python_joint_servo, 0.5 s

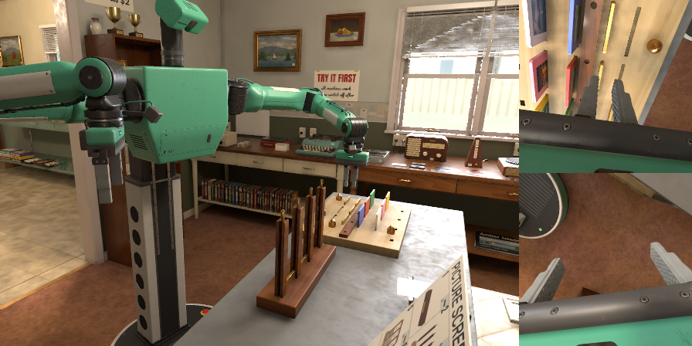R joints 105 81 -95 123 -83 97 -12, 436 -410 321, 0 0 -100, 82 -58 0, 110. L joints 76 79 -89 111 83 -78 -41, 482 461 158, 0 -1 -100, -96 -28 0, 18. Torso joints 724. Base. Camera 1106 -704 527, -66 71 -25, 73 68 1
right.servo_j([1.825, 1.420, -1.650, 2.150, -1.446, 1.691, -0.218])
right.gripper.move(0.110)
left.servo_j([1.328, 1.385, -1.557, 1.934, 1.456, -1.366, -0.723])
left.gripper.move(0.018)
torso.move(0.724)
base.move(0.000, 0.000, 0.000)

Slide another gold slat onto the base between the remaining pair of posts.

right.servo_j([1.824, 1.419, -1.650, 2.149, -1.447, 1.691, -0.218])
left.servo_j([1.212, 1.509, -1.580, 1.766, 1.482, -1.208, -1.010])
